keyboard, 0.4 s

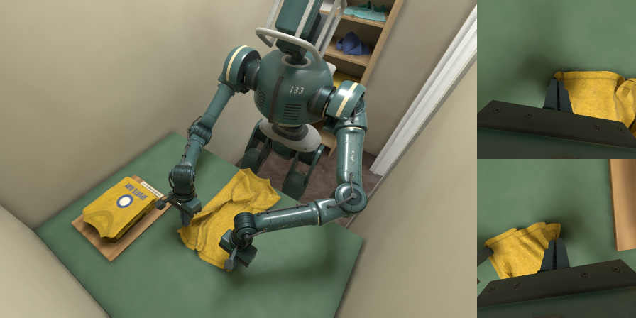R -162 793 428, -5 97 -23, -80 10 59, 3. L 7 837 302, -15 98 -15, -80 -4 59, 2. Base. Camera 1633, 2 73 68, 100 -3 0

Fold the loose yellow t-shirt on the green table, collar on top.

R> a21 r5 w19 k3 l4 x2 L> d2 r2 s1 j1 x2
